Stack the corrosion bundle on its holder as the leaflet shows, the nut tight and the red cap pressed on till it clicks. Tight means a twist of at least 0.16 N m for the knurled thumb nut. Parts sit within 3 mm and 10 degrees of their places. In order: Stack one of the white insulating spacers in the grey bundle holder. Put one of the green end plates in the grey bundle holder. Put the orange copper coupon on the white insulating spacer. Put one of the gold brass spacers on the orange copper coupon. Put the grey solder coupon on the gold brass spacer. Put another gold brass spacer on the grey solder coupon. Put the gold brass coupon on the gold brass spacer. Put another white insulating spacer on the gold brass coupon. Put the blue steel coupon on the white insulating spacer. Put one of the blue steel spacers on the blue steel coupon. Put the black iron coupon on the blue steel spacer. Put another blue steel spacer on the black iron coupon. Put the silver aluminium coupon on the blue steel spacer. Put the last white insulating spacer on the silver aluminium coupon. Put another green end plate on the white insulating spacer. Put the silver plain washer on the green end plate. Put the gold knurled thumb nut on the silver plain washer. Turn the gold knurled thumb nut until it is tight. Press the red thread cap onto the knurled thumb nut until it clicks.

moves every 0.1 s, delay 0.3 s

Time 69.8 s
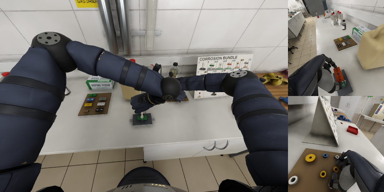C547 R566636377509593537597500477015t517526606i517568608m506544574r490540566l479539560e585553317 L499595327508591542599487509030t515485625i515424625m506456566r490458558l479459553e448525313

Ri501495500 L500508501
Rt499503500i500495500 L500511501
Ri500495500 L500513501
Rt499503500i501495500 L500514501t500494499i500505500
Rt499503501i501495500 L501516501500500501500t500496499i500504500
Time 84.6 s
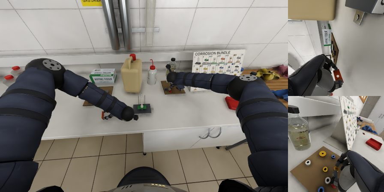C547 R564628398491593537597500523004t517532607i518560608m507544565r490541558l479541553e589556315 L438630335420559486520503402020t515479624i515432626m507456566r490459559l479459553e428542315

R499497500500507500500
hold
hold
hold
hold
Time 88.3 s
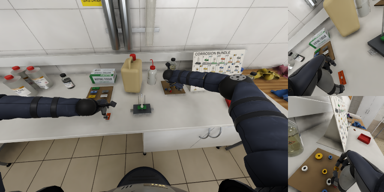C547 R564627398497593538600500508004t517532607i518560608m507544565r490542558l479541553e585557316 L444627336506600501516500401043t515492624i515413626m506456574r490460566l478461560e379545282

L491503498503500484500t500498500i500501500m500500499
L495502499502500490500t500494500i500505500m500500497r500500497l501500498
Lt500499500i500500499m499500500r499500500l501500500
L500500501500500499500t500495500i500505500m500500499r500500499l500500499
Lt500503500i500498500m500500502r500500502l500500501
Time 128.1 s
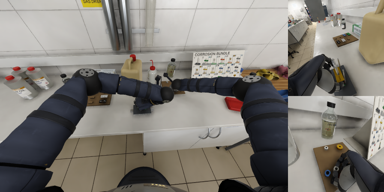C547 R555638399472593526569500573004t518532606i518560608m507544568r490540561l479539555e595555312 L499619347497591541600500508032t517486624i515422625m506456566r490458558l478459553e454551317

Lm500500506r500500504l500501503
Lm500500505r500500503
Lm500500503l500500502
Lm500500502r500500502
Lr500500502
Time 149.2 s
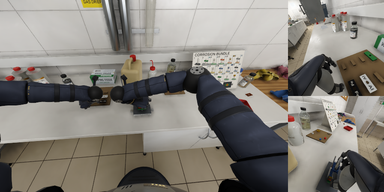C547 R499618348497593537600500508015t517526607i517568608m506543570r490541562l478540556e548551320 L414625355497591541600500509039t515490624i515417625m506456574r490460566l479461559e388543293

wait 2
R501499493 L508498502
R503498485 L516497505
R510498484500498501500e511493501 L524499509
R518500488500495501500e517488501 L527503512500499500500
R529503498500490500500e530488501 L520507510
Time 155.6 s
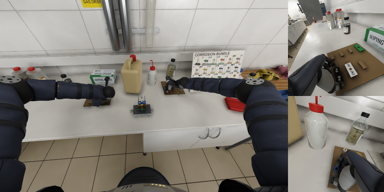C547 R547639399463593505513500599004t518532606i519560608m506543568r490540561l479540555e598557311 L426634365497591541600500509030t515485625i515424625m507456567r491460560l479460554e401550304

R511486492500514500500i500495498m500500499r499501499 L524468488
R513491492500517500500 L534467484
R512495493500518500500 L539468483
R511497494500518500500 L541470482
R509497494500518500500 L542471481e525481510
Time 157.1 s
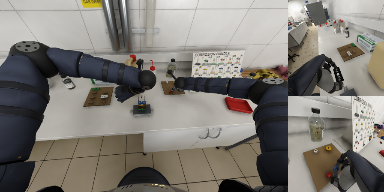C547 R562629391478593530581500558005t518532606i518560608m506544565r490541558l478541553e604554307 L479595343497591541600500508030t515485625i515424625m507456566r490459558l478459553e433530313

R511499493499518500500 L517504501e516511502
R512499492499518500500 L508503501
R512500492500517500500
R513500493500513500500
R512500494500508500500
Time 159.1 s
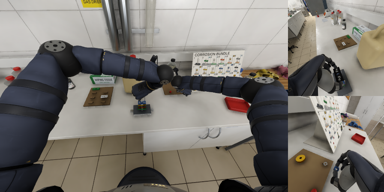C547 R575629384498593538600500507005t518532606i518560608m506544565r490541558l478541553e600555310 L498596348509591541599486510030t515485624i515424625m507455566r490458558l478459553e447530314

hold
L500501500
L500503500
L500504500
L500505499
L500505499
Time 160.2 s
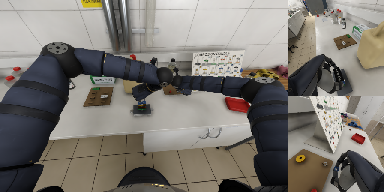C547 R575629384498593538600500507005t517532607i518560608m506544565r490542558l478541553e600555310 L498599347509591541599486510030t515485624i515424625m507455566r490458558l478459553e447531315

L501516500500500505500
L502517500500500508500e515516502
L502516500499500509500e516524503
L501512499499500507500e511520502
L500508500500500504500t500495500i500505500e506514501
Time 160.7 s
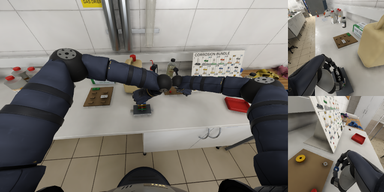C547 R575629384498593538600500507005t517532607i518560608m506544565r490542558l478541553e600555310 L498607347505591541599490510030t516485624i515424625m507455566r490458558l478459553e450536316

Lt500498500i500502500
Lt500501500i500499500
Lt500502500i500498500
Lt500503500i500497500
Lt500504500i500496500
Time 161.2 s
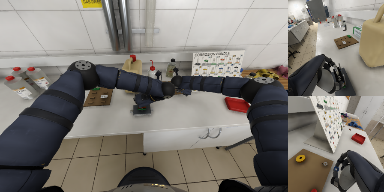C547 R575629384498593538600500507005t517532607i518560608m506544565r490542558l478541553e600555310 L499613348496591540600500510031t515485624i515423626m507455566r490458558l478459553e454544317

Lt500503500i500495500m500501504r500500502l500502502
L500500499m500501505l500501504
Lm500500506r500503504l500501503
Lm500500505r500502504
Lr500501505l500500502
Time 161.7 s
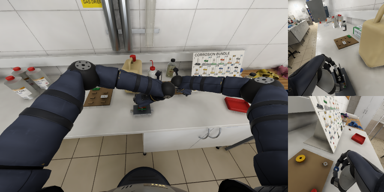C547 R575629384498593538600500507005t517532607i518560608m506544565r490542558l478541553e600555310 L499613348496591540600500510037t515490624i515418625m507456567r490458559l478460553e454544317

hold
hold
L500499493l501500502e499507501
R499499499 L500498485e494512501
R494497496 L495498479e490511502
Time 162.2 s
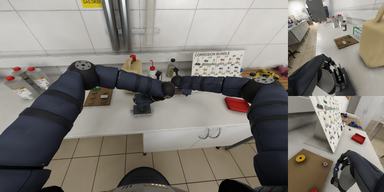C547 R575629384498593538600500507005t517532607i518560608m506544565r490542558l478541553e600555310 L499613347496591540600500510039t515490624i515417625m507456574r490460565l478460557e454544317

R488493492 L488498476e488495500
R479488486t500502498 L474501479e482476499
R471486479 L460505483e475467497
R465479477 L452504491e469468495
R461481473 L449507497e462482494
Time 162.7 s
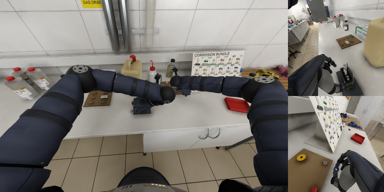C547 R572627383498593538600500507005t517532607i518560608m506544565r490542558l478541553e599554310 L496612339496591541600500510039t515490624i515417625m507456574r490460566l479460559e450546317

R461479473 L449507505499500500500
R461479474 L451507512
R460480474e479487509 L453507519
R459479474e471475510 L455506524
R459480475e464464509 L458506528500501500500e464505488
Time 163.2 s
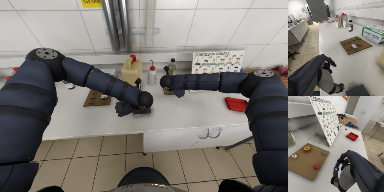C547 R554617370498593538600500507005t517532607i518560608m506544565r490542558l478541553e595550312 L472615336496591541600500509039t515490624i515417625m507456574r490460566l479460559e432534314

R458481476499501501500e459460506 L460506530
R457482477e457468504 L461506533
R456483478e460481503 L463505535
R456484481e460489502 L465507535e483512493
R456486484e457485499 L466508535e484518494
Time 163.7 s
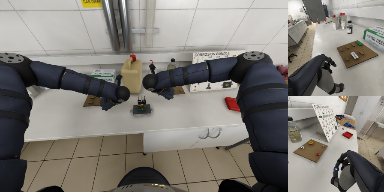C547 R532607356497592538600500507005t517532607i518560608m506544565r490542558l478541553e578535317 L448619349497592540600500508039t515490624i515417625m507456574r490460566l479460559e412535308

R459490487e459487497 L470511530
R464492491e467496498 L477512524
R475495495e478504500 L486511517
R485498498e487507501 L495509511501501501500
R493500499e495506501 L499506505
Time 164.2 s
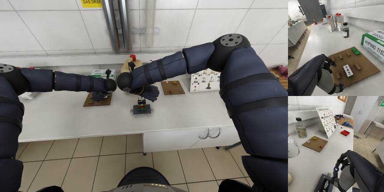C547 R508599346497593537600500507005t517532606i518560608m506544565r490542558l478541553e556526317 L429623367497592540600500509039t515490624i515417625m507456574r490460566l479460559e404541305

hold
hold
hold
hold
hold
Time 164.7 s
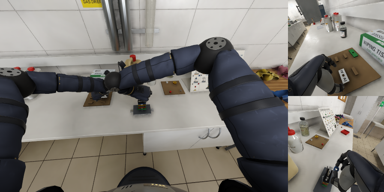C547 R500598344497593537600500507005t517532606i518560608m506544565r490542558l478541553e549529317 L425628373497591540600500508039t515490624i515417625m507456574r490460566l479460559e405544306

hold
hold
R499500505 L500502504
R498501510e499508502 L501506508
R498502511500499499500e500512503 L501509509
R499502509e500511503 L500509508
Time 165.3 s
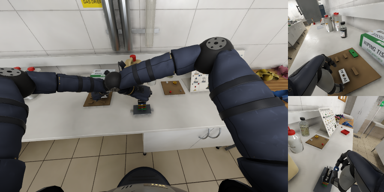C547 R500598345497593537600501507005t517532606i518560608m506544565r490542558l478541553e549529317 L425628373497591541600500508039t515490624i515417625m507456574r490460566l479460559e405545306

R499502505 L500508506
R500503502 L500507503
R500503500 L500506501
R500504500e502509502 L500504501t500496500i500504500
R500505500 Lt500495500i500505500
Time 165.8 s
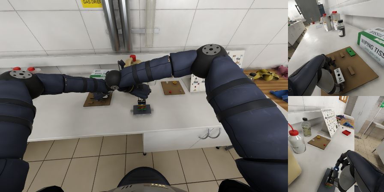C547 R499599349498593537600500507005t517532606i518560608m506544565r490542558l478541553e549533318 L425632377497591540600500508039t515490624i515417625m507456574r490460566l479460559e408548308

R500506500 Li500505500
R500508500 L500500499t500496500i500505500
R500512500 Lt500496500i500505500
R500518500e500518503 Lt500501500i500501500
R500522500e502524503 Lt500496499i501505499m500500499r500500499l500500499
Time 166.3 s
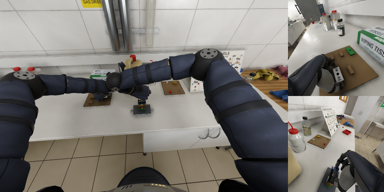C547 R499602349497593537600500507005t517532606i518560608m506544565r490542558l478541553e549536319 L425634377497591541600500508032t515486624i515422626m507456574r490460566l479460559e408549308

R501522500e501521502 Lt500494499i501506499m500500497r500500497l500500497
R500519500e501519501 Lt500492499i500507499
R500512500e501514501 Lm500500497r500500497l501500498
R500507500i501496498 Lm500500497r500500497l501499498
R501503500t500501500i500499500 Lm500500497l501499498
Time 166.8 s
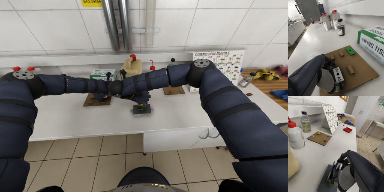C547 R499611349497593537600500507005t517532606i518560608m506544565r490542558l478541553e549544320 L425633377497591541600500508030t515485624i515424625m507456572r490460564l478460557e408549308

Rt500499500i500501500 Lm500500497r500499497l500500498
R500500500t500497501i500502500
Rt500496500i500503500 Lm500499498l500500498
Rt500495501i499504500
Rt500496500i499507499m500499504r500500502l500500502 Lr500499499
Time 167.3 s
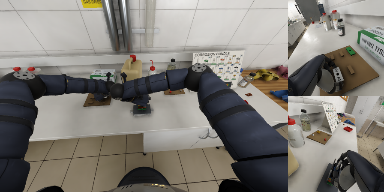C547 R499615349497593537600500507006t517531607i518561608m506544565r490542558l478541553e549549320 L425634377497591541600500508030t515485624i514424625m507456567r490459560l479460554e408549308

Rt500498499m500500506
Rt500499499i500503500m500500506r500497504l501498503
Rm500500505r500498504l501498503
Rl501499504
Rr500500502
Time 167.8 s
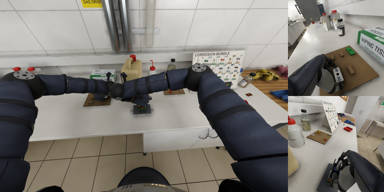C547 R499615349497593537600500507015t517526607i517568607m506544570r490542560l478540555e549549320 L425634377497591541600500508030t515485624i514424625m507455566r490458558l479460552e408549308

Rr500500502
Rr500500502l500500501
hold
R500500498
R501499492
R503498485e503493500
R509498481500496500500e510489500
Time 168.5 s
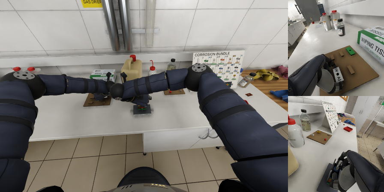C547 R499615349497593537600500507016t517525606i517569608m506543574r490540566l479539560e549549320 L425634377497591541600500508030t515485624i514424625m507455566r490458558l479460552e408549308

R516500482500491500500e519491501 L500499500
R524504491500486500500e530493501 L500495500
R528506501500483500500e537493500 L502490500
R528508507499482500500e539495498 L508484496
R524506510500481500500e537492496 L515476492
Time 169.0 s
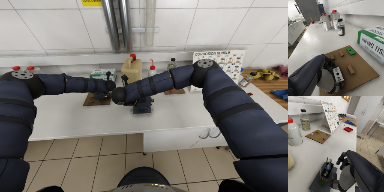C547 R503613342495593537599500514016t517525606i517569608m506543574r490540566l479539560e554545320 L425633377497591541600500508030t515485624i514424625m507455566r490458558l479460552e408548308

R521506512500481500500e534491494 L526475484
R519505513500481500500 L536474478
R518504515500481500500 L541476476
R516504517500482500500 L543478476
R514504518500482500500 L544480475
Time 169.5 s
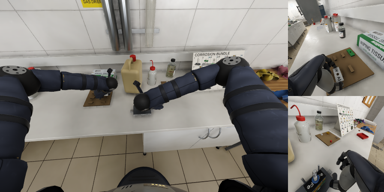C547 R516618345483593533588500547016t517525606i517569608m506543574r490540566l479539560e573541319 L431624373497591541600500508030t515485624i514424625m507455566r490458558l479460552e408543308

R513504518500481500500 L543482475
R512503519500481500500 L538485478
R511503521500482500500 L532487481
R510503522501482501500 L523491486
R510503523501481501500 L515495492
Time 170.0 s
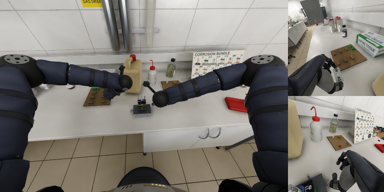C547 R524620354472593525566500575016t517525606i517569608m506543574r490540566l479539560e590539314 L454612360497591541600500508030t515485624i514424625m507455566r490458558l479460552e417536311

R509502525500481500500e519505490 L507498496
R509503527500482500500e516510492 L502499499
R509504529500482500500e510508495
R508503530500484500500e503506499
R506501526500490501500e500507501
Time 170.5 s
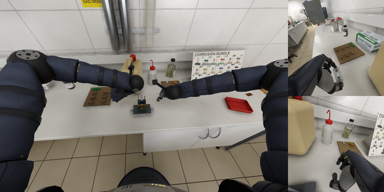C547 R529622366465593514536500593016t517525606i517569608m506543574r490540566l479539560e601539308 L465608353496591541600500508030t515485624i514424625m507455566r490458558l479460552e424535313

R504500518500495501500e500507501
R502500509e499504501
Re500501500
hold
hold
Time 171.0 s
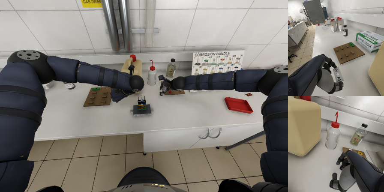C547 R532624379463593504513500599016t517525606i517569608m506543574r490540566l479539560e603543307 L465608353497591541600500508030t515485624i514424625m507455566r490458558l479460552e425535313

B501500500
B508500500
B518500500
R500502503500500500500 B523500500
B518500500
